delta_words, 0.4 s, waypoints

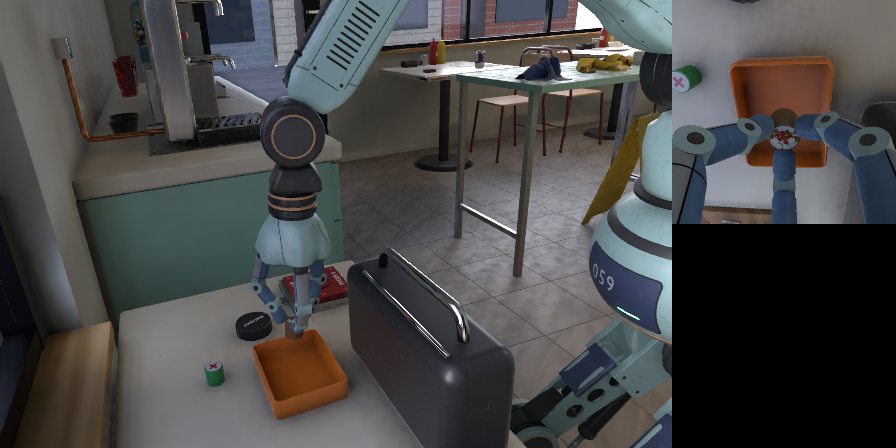R -79 367 566, -8 100 -2, 98 8 -19, 20, tips 0 -17 146, 15 9 147, -16 10 146. Base. Camera 458, -2 39 92, 100 6 0

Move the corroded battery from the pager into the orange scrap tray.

R left 1 down 11 near 10 ccw 1 close 15t500509495i488492494m509494495 B500500500
